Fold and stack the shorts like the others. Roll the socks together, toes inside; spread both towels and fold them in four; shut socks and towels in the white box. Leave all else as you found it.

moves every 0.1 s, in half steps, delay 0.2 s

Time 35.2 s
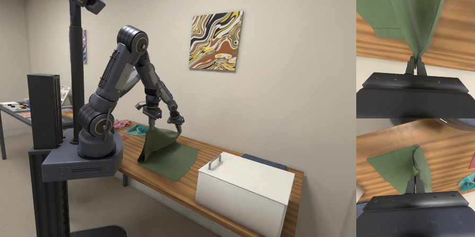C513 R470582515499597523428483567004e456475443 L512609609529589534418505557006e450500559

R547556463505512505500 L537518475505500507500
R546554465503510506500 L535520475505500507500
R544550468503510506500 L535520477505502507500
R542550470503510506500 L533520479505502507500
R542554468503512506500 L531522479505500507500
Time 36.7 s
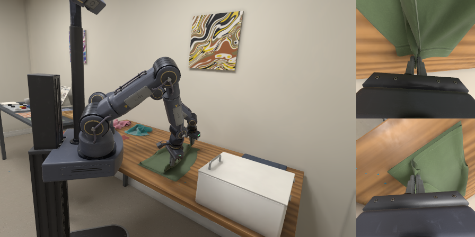C513 R501624493492594533452467581004e489503435 L536627593511589544420482557006e469531544

R507518493502504502500 L505510495502500502500
hold
L498498500
hold
hold
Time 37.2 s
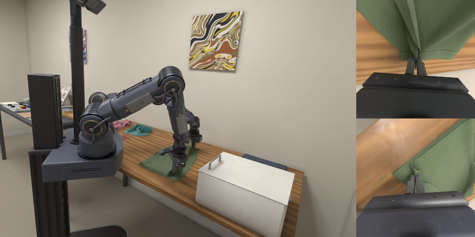C513 R504629491491593535455465582004e492508433 L538630592509589545420479556006e470535544

hold
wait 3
R499498496500500500513 L500498500500500500510
R501498496500500500530 L502498498500500500526
R501498494
R501500496 L502498498
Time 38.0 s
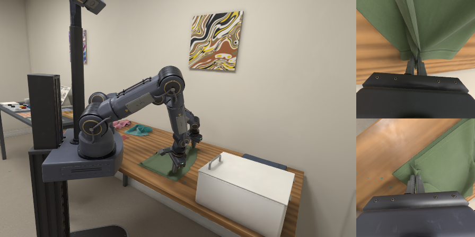C513 R504629490491593535455465582008e492508433 L538630592509589545420479556008e470536544

hold
R500498498 L502498498
R505498491 L507500493
R514500482500500500503 L514500488500500500504
R521500475 L524500483
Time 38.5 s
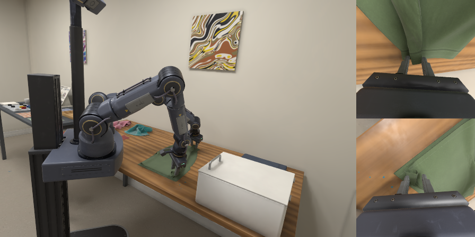C513 R505629489491593535455465582034e492508431 L540630591509589545420479556032e470537543

R524500470500500498505 L529500478500500500506
R526500468 L529500478
R526500470 L529500480
R521498475 L526500482
R519492479500500500506 L522494483500500500506
